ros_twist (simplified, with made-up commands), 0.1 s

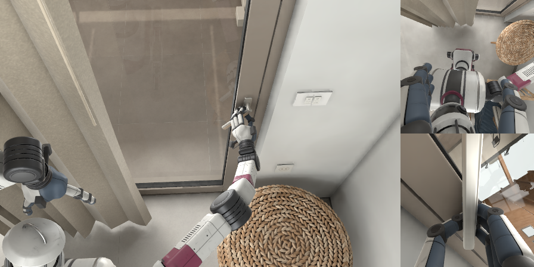R 814 -594 952, 100 1 1, -1 86 51, 0, tips 0 -3 141, 23 0 144, 0 8 147, -23 -4 142. L 314 -52 1350, 0 0 -100, 0 -100 0, 126, tips 0 76 145, 23 -74 147, 0 -74 147, -23 -74 147. Camera -32 -377 2272, 49 -3 -87, -5 -100 1

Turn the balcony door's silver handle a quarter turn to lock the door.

right_twist: {linear: {x: 0.002, y: -0.050, z: -0.007}, angular: {x: -1.21, y: 0.01, z: -0.01}}
right_gripper: {position: 0.000}
right_thumb: {thumb_x: 0.000, thumb_y: 0.000, thumb_z: 0.000}
right_index: {index_x: 0.000, index_y: -0.015, index_z: -0.011}
right_middle: {middle_x: 0.000, middle_y: 0.000, middle_z: 0.000}
right_ring: {ring_x: 0.000, ring_y: 0.000, ring_z: 0.000}
left_twist: {linear: {x: 0.000, y: 0.000, z: 0.000}, angular: {x: 0.00, y: 0.00, z: 0.00}}
left_gripper: {position: 0.126}
left_thumb: {thumb_x: 0.000, thumb_y: 0.000, thumb_z: 0.000}
left_index: {index_x: 0.000, index_y: 0.000, index_z: 0.000}
left_middle: {middle_x: 0.000, middle_y: 0.000, middle_z: 0.000}
left_ring: {ring_x: 0.000, ring_y: 0.000, ring_z: 0.000}
